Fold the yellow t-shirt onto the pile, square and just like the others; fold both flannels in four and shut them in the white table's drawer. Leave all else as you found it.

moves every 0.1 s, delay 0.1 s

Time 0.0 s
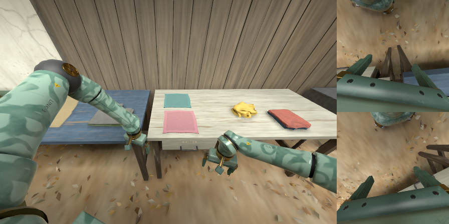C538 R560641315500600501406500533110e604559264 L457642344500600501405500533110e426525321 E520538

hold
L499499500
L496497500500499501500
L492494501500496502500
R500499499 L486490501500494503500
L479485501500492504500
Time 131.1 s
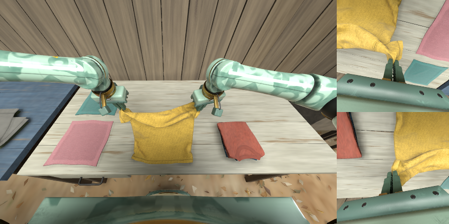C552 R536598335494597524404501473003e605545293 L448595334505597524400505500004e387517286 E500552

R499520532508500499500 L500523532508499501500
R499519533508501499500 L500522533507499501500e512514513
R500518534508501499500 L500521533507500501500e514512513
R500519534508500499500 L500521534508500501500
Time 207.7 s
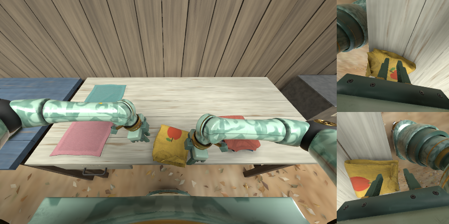C552 R521624288480597491501491400060e604568284 L476625310529596498499502600015e392552289 E500552

R488505500493501505500 L540509508495500492494
R489506500493501504500 L540510507496499492500
R490507500494501504500 L540511506497499493500
R491507500495501503500 L539513505497499494500
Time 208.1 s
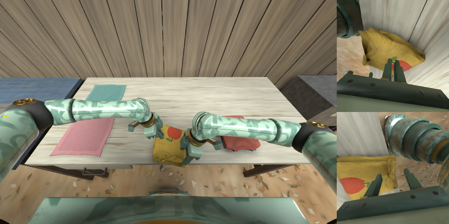C552 R516628288472594480501479402060e601572284 L496630314541591490499511599008e408561295 E500552

R492508499495500502500 L536514504498499494492
R494509500496500502500 L528514503499499495500
R495509500497500502500 L520513502499500497500
R497509499 L511512500
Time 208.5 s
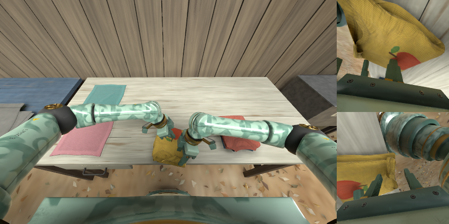C552 R513631288470592474501473404060e599574284 L508636315546588488499514599000e418567296 E500552

R499509499 L504511500
R500510500 L501510499
R500510500 L501509499
R499511499 L500509500
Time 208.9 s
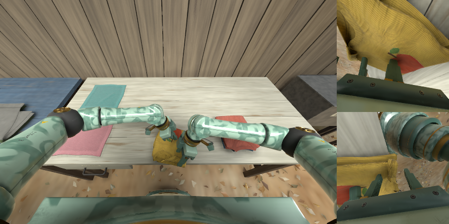C552 R513635288469591474501473404060e598576283 L509640315547588488499514599000e420569296 E500552

R499510499 L500508500
R500506499
L500501500
hold
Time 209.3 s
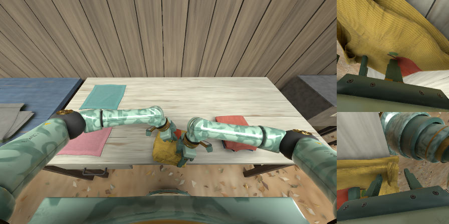C552 R513639288469592474501473404060e598578282 L509642316547588488499514599000e421571295 E500552

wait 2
R500500497 L500502500
R500500493
R500500491 L500502500
R500500492 L499503500
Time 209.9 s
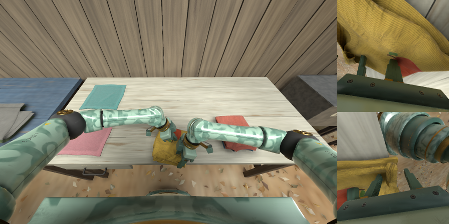C552 R513639287469592474501473404060e598578281 L509643316547587488499514599000e421571295 E500552

R500500492
R500500491501501500497
R500499491
R500499491501500500500
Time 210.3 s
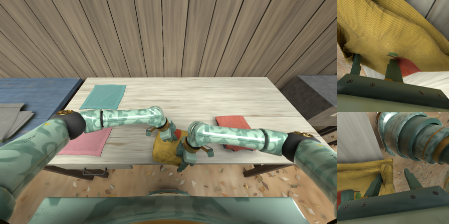C552 R513639283469592475501474403057e599579280 L509643316547587488499514599000e421571295 E500552

R500500491502499500496
R500500491503500500493
R501499491503500500500
R500499491503500500500
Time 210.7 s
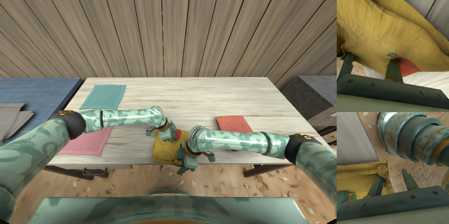C552 R513639279469593478501477403050e600580278 L509643316547587488499514599000e421571295 E500552

R500500494
R500500498
hold
hold
hold
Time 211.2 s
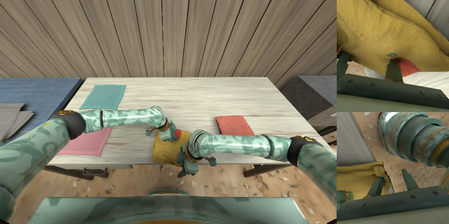C552 R513639277469593480501479402050e601580277 L509643316547587488499514599000e421571295 E500552

R504500498501499498500
R507501497502499496500
R508502496502499495500
R507502494503500495500
R505501493503500497500
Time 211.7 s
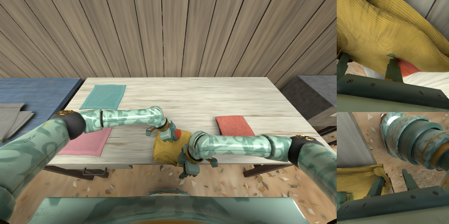C552 R516639276475595482501482402050e601580278 L509643316547587488499514599000e421571295 E500552

R503502491503499498500
R503502490504499497500
R502502489504500498500
R502502487505500499500
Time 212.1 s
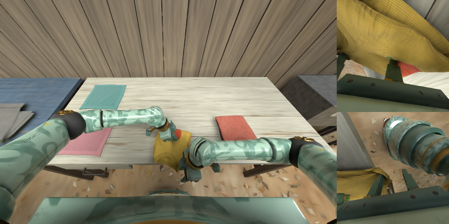C552 R517640272479597488501488401050e600581276 L509643316547587488499514599000e421571295 E500552

R501501486505500499500
R500500491
R500500495
hold
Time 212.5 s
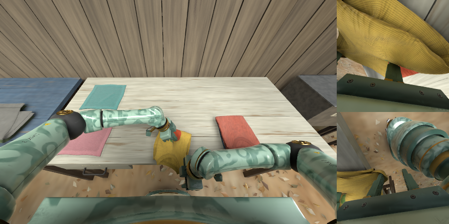C552 R517640268480598494501494400051e600583275 L509643315547587488499514599000e421571295 E500552

hold
hold
R500500499
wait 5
R500502499505500500494
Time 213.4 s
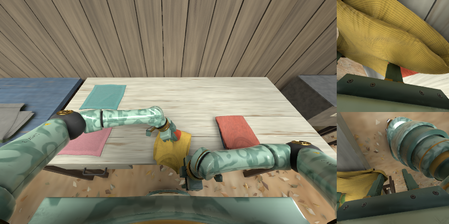C552 R517640268480598494501494400051e600583275 L509643315547587488499514599000e421571295 E500552

R499503500509500500500
R499502500507500500500e498498504
Re496487518
Re495480525
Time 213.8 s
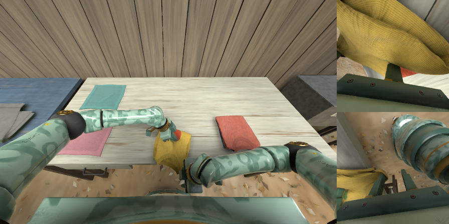C552 R517641269479598504501504400045e599582277 L509643316547587488499514599000e421572295 E500552

R500500498e493478526
Re491477526
R501500499501500500494e491483520
R500501500505500500500e492494510
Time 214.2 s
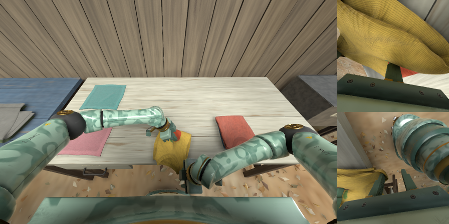C552 R517641269479598504501505400045e597575285 L509643315547587488499514599000e421571295 E500552

R499501500506500500490e492500505
R499500500504500500500
L500502500
hold
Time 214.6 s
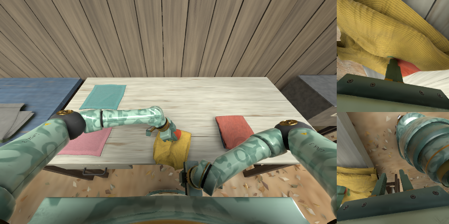C552 R517641268479597511501511401035e594574287 L509643316547587488499514599000e421571295 E500552

hold
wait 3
R502489502497500500487
R505478505494500500483
R505476509494500501500
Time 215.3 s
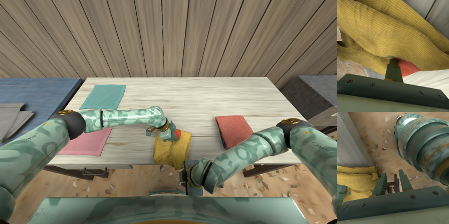C552 R517638269479597508501508400019e595572288 L509643316547587488499514599000e421571295 E500552

R504480511494500502497
R503486514496500502500
R502491517497500502494
R501497523498501503500
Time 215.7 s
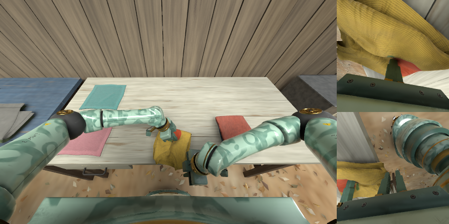C552 R519630275476597500501500400009e601562290 L509643316547587488499514599000e421571295 E500552

R499501529499502504500
R499504535499504505500
R499505537499505506491
R499507533499505506500
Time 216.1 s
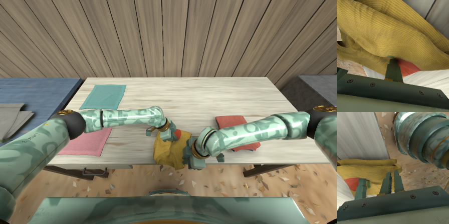C552 R519631287470596499497498400000e604560289 L509643316547587488499514599000e421571295 E500552

R499508524499503504500
R499509513500502502500
R499511505
R499513502
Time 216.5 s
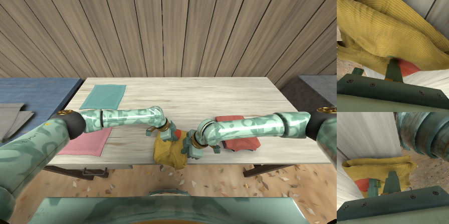C552 R518636296466594500492497400000e605561288 L509643316547587488499514599000e421571295 E500552

R499515501
R499516501
R499516500
R500510500
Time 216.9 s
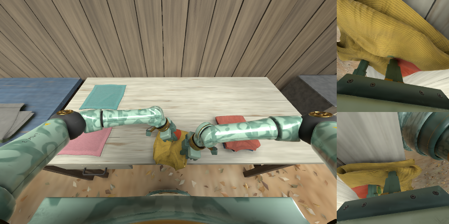C552 R518643296466594500492497400000e603565287 L509643316547587488499514599000e421571295 E500552

hold
hold
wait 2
R499504498500498500500 L497502497499498500500
R498504496501495500500 L494502494498495500500
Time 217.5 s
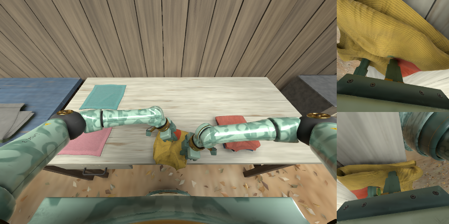C552 R518643297465594500493497400000e603565287 L509643316547587488499514599000e421571295 E500552

R497503494502494499500 L492502492497495501500
R496503493502494499500 L492502492497495501500
R496503493502495500500e496500503 L492502493497495501500
R496503493501495500500e496500502 L492502492497495501500
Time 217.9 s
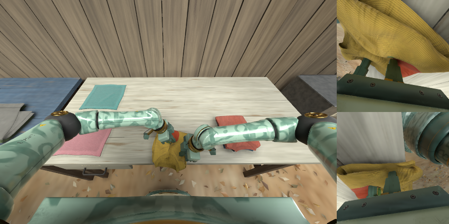C552 R516643295466594500502501400000e602565288 L506643312548587489491518598000e416571294 E500552

R497503494501494500500e496502501 L492502492496495501500
R497503494502494500500e497503501 L492502492496495501500
R497503494502495500500 L493502492497495502500
R496503494501495500500 L493502492497495502500
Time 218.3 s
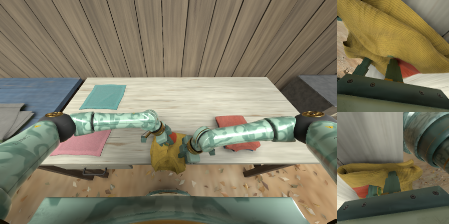C552 R515643293466594500510504401000e601565289 L503643310547587488483522596000e413571293 E500552

R496503493501494500500 L492502492497494501500
R497503494502494500500 L492502492497495501500
R498503495 L495502495498497501500
R499503497 L498502497
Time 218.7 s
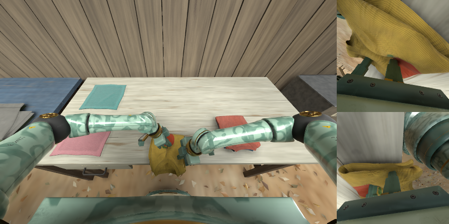C552 R514643291465594500517507402000e600565289 L501643307547587489476525594000e410571291 E500552

hold
hold
hold
R500498498 L499497499
R500493498 L499492499
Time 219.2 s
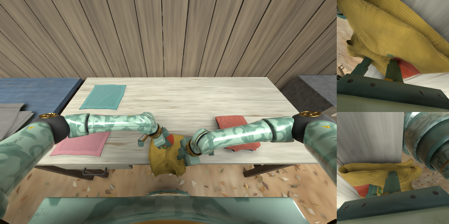C552 R514642291466594500517506402000e600565289 L501642307547587489476525594000e410571291 E500552

R500489499 L500488499
R500487500 L500487499
R500487500 L500487500
R500488500 L499488500
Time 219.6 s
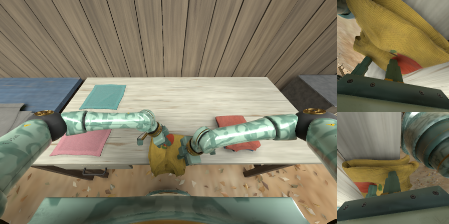C552 R514638291466594500517506402000e601563290 L500638307547587488476525594000e409569292 E500552

R501489500 L498489500
R502490502500500499510 L496490500502501501510e496490503
R503490504501501499508 L494490500504502501508
R504490505502502499508 L491490501505502502511
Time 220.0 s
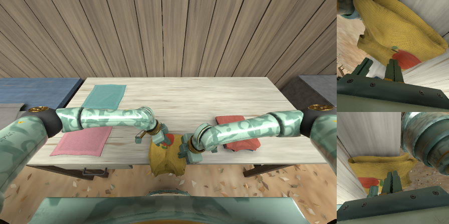C552 R515633292466594501516507402006e602559291 L499632307546588490477522595006e407564293 E500552

R506490507503502499500 L488491501506503503500
R508491509503502499508 L485491501507504503513
R509491510503503499500 L483491502509505503500
R510491512504504498509 L480491502510505504520
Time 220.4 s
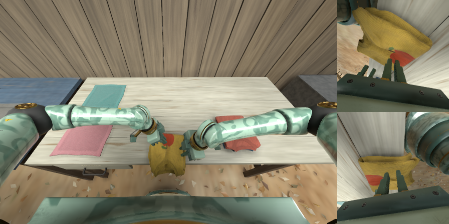C552 R517629295467594505513510401019e604557290 L494629307542590496481513597019e403561293 E500552

R511491513505504498500 L478491502511505505500
R512492514505504498510 L476492502512505506510
R513492515506504499500 L474492503513505507500
R514492517506505499512 L472492504513506507512
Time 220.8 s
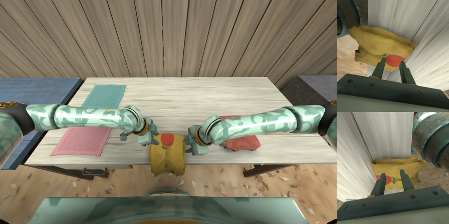C552 R522626301470595514508517402038e607554289 L484626309535593509488495599038e397557290 E500552

R516493518506506498500 L471492503514506508500
R515494517506505498500 L472493503514506508500
R509496510504503499500 L482495502509503505500
L493498501503501502500
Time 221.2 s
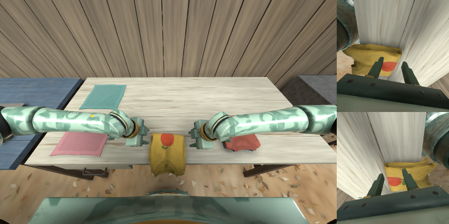C552 R529623308474593524501525403050e611551286 L472622310526593525499475597050e389554286 E500552

hold
R500500500
hold
hold
L500501499
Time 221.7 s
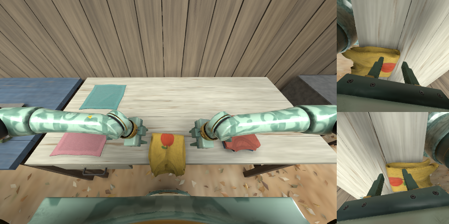C552 R529623308474593525501526403050e612551286 L471622310526593525499474597050e388553285 E500552

hold
hold
hold
B496500500
B485500500
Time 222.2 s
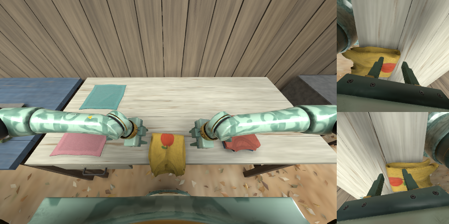C552 R529623308474593525501526403050e612551286 L471623310526593525499474597050e388554284 E500552

B470500500
B456500500
B447500500
B445500500
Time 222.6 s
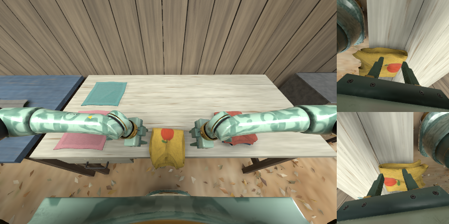C552 R529623308474593524501525403050e612551285 L471623310526593525499474597050e388553284 E500552

B448500500
B456500500
B469500500
B485500500
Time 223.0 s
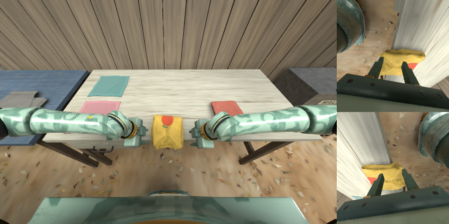C552 R529622309474593525501526403050e612551287 L471623310526593526499474596050e388554286 E500552

L500501502
hold
hold
hold
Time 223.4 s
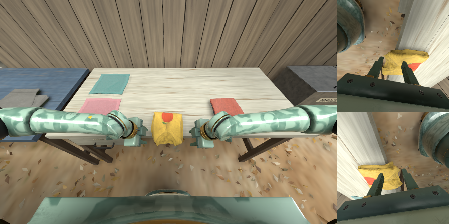C552 R529623308474593524501526403050e612551285 L471623310526593525499474597050e388554284 E500552

hold
hold
R495502495506500500511 L502501494506500500511
R489503490512500499521 L505502487512500501521
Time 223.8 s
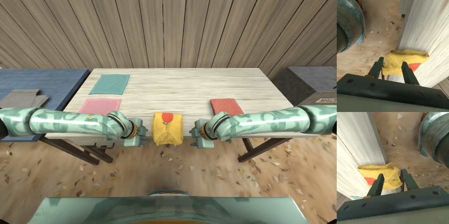C552 R529623308474593526501527404050e611552286 L471623310526593526499473596050e388555284 E500552

R487504487514501499500 L506503484514500501500
R488504489515501500506 L506503487515499500506
R489505491515500500500 L506505489515499499500
R490506492515500500503 L506505490515499500503
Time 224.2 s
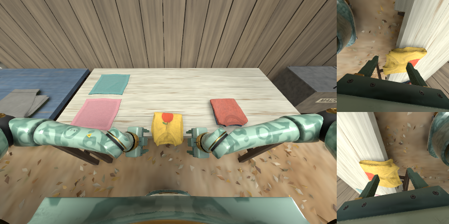C552 R524624304475587542501544410077e608560286 L473624305524587543500456590077e389561282 E500552

R491507494515501500500 L505506492515500500500
R493507495515501500500 L505507494515500500500
R494508496515500500500e489522492 L504507496515499500500e508520491
R495509497515500500500e490521492 L504508497515499499500
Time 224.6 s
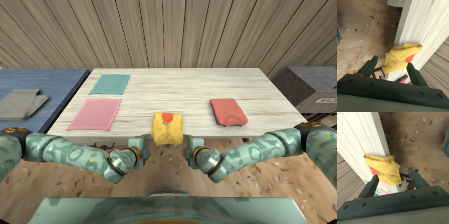C552 R520628301476574563501565424080e601574282 L476628301523574563500435576080e393574277 E500552

R495511498515500501500e490521490 L505510498515500499500
R495512498516500501500e489521489 L504512498515500500500
R497513499516500500500e489519490 L504513498516500500500
R498513499515500500500e489516491 L504513499515500500500
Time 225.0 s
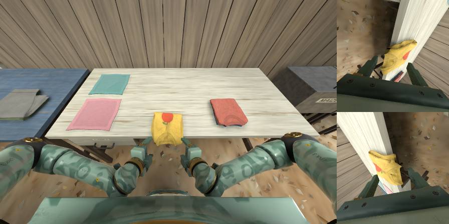C552 R518633300475557578500581441080e597582278 L477633300523558578500420560080e397582273 E500552

R499508500509500500500e493510494 L502508499509500500500
R499502500503500500500 L501502500503500500500
R500500500 L500500500
hold
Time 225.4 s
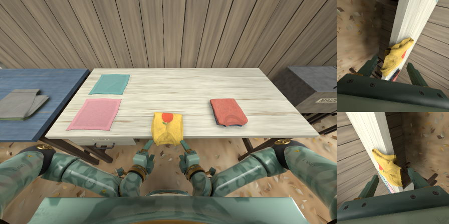C552 R517635300475548584500587450080e595585277 L478636300524549584500413550080e399585272 E500552

R500501500501500500500 L500501500501500500500
R500508501507500500500 L500508501507500500500
R499516502513500500503 L501515501513500500503
R498518502515500500500 L502517501516500500500
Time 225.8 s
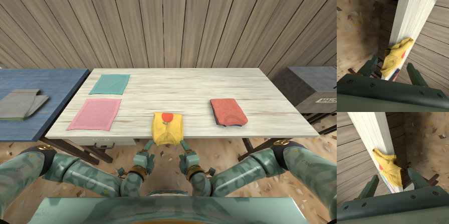C552 R517637301475545586500589454080e594586276 L478637301523545586500411546080e400586271 E500552

R497516502515500500500 L502516501515500499504
R497514502513500500500 L502514502512500499500
R497511501509500501500 L502511502509500500500
R498507502505500500500 L502507503506500500500
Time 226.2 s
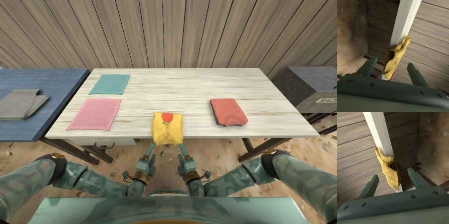C552 R516644302475525594500597474080e588593271 L479644302524525594499404526084e406593267 E500552

R498504504502500500500 L502504504
R498503508e494498506 L502503507
R497502511500500500500 L503502511e506498508
R497501516 L504502515500500501500e507497510
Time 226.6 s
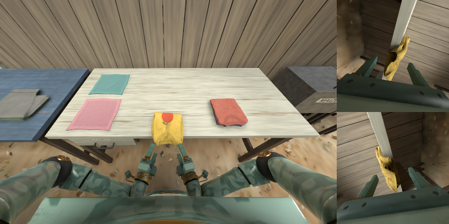C552 R515647304475520595500598479083e584594272 L480647304524520595499402521084e410594268 E500552

R497501519 L505501517e507497510
R497501522 L505501521e506496511
R497501524 L505501523e507495512
R497500526 L505500525
